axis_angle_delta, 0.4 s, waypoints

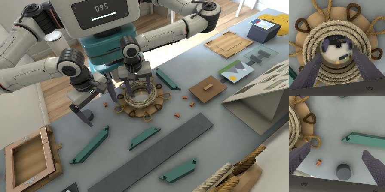R 400 -149 911, 0 0 -100, 47 -88 0, 128. L 335 35 853, 0 1 -100, -26 -97 -1, 76. Base. Camera 786 -62 1420, -59 15 -79, 39 92 -11

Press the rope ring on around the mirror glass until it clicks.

right position: 0.0 0.0 0.0
left position: -0.1 0.1 -0.4; rotation: -1.00 0.00 -0.08 0.6; gripper: 8.7
base: 0.0 0.0 0.0
